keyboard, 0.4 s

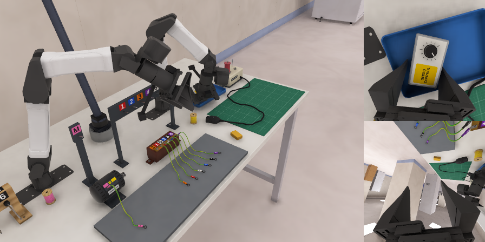R -13 491 804, 76 63 17, -47 36 80, 75. L 50 696 1241, -12 94 31, 95 1 32, 75. Camera 1514, -3 56 83, 100 5 0

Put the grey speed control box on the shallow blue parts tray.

L> a1 r9 s1 j1
